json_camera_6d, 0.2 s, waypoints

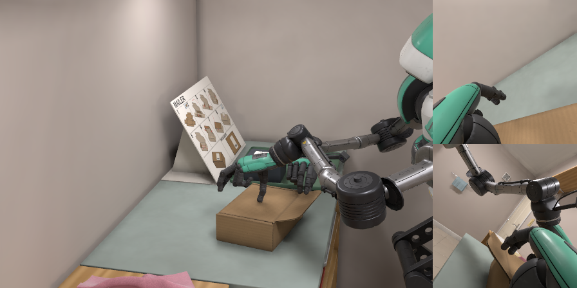R 241 141 1703, -19 88 -43, -21 -46 -86, 70, tips 15 5 124, 24 89 126, 7 90 125, -10 40 66, -22 39 60. L 68 128 1659, -27 90 35, 95 30 -2, 93, tips 16 4 124, 24 -103 125, 7 -104 125, -10 -41 66, -22 -39 59. Base. Camera 736, -1 -95 -31
{"right": {"position": [0.241, 0.141, 1.703], "rotation": [0.959, 0.074, -0.273, -0.209, -0.464, -0.861], "gripper": 0.070, "thumb": [0.015, 0.005, 0.124], "index": [0.024, 0.089, 0.126], "middle": [0.007, 0.090, 0.125], "ring": [-0.010, 0.040, 0.066], "little": [-0.022, 0.039, 0.060]}, "left": {"position": [0.068, 0.128, 1.659], "rotation": [0.121, -0.326, 0.937, 0.954, 0.298, -0.020], "gripper": 0.093, "thumb": [0.016, 0.004, 0.124], "index": [0.024, -0.103, 0.125], "middle": [0.007, -0.104, 0.125], "ring": [-0.010, -0.041, 0.066], "little": [-0.022, -0.039, 0.059]}, "base": [0.000, 0.000, 0.000]}

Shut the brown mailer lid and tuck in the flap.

{"right": {"position": [0.233, 0.137, 1.714], "rotation": [0.978, 0.050, -0.201, -0.156, -0.461, -0.874], "gripper": 0.070, "thumb": [0.013, 0.004, 0.124], "index": [0.024, 0.089, 0.126], "middle": [0.006, 0.089, 0.125], "ring": [-0.010, 0.040, 0.066], "little": [-0.021, 0.039, 0.059]}, "left": {"position": [0.063, 0.128, 1.664], "rotation": [0.122, -0.326, 0.938, 0.953, 0.303, -0.019], "gripper": 0.093, "thumb": [0.015, 0.005, 0.123], "index": [0.024, -0.103, 0.125], "middle": [0.007, -0.104, 0.125], "ring": [-0.010, -0.041, 0.066], "little": [-0.022, -0.039, 0.059]}, "base": [0.000, 0.000, 0.000]}
